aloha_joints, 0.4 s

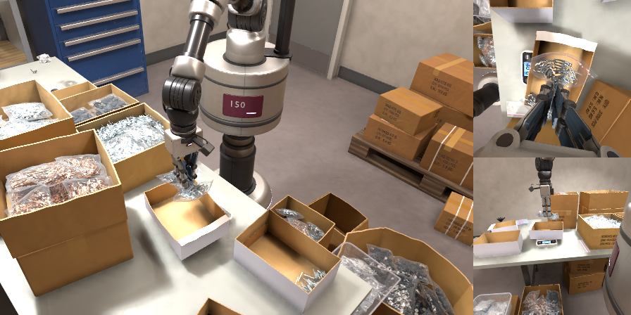R joints 16 55 77 0 48 -53, 586 -161 940, 0 0 -100, 59 -80 0, 7. Torso joints 135. Camera 1356 -57 1623, -79 3 -62, 0 100 5
[0.282, 0.966, 1.339, 0.000, 0.836, -0.918, 0.06, 0.135]

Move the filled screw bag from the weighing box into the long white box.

[0.167, 0.981, 1.301, 0.021, 0.832, -0.867, 0.04, 0.135]
